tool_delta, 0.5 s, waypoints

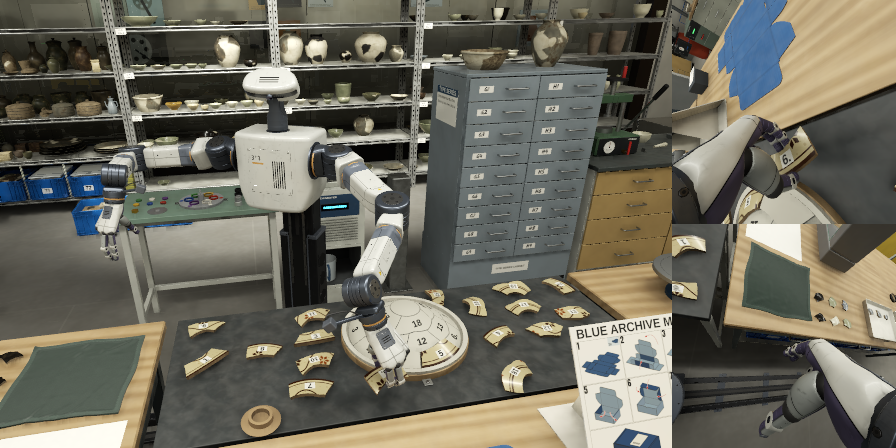R -687 643 1339, 11 94 32, -32 34 -88, 96, tips 15 -12 123, 23 106 124, 6 106 125, -10 40 66, -21 39 60. L 105 771 876, 7 93 36, -52 -27 81, 38, tips 15 -19 124, 24 -73 125, 7 -72 125, -9 -40 58, -21 -40 53. Base. Camera 849, -1 40 92, 100 2 0

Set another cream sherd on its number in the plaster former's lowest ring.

R500500500500500500500t500500500i500500500r499500500l500500500 L467547484463504605486t501489498i500506499m500505498r499498498l500500499 B500500500
